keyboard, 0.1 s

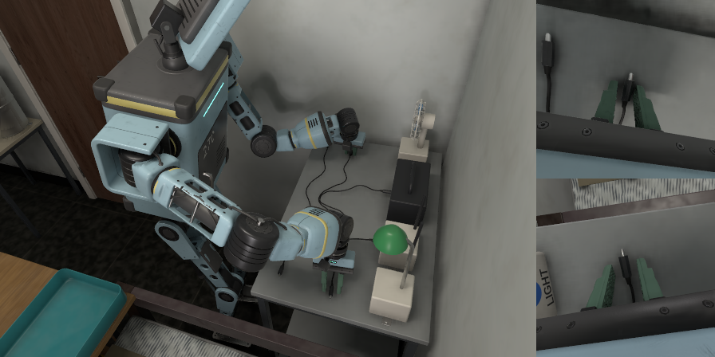R 90 1003 591, -8 94 -34, -97 0 24, 31. L 237 1003 1193, 14 94 31, 91 0 -41, 23. Base. Camera 1818, -6 68 73, 100 9 0

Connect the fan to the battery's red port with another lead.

R> x31 L> x23
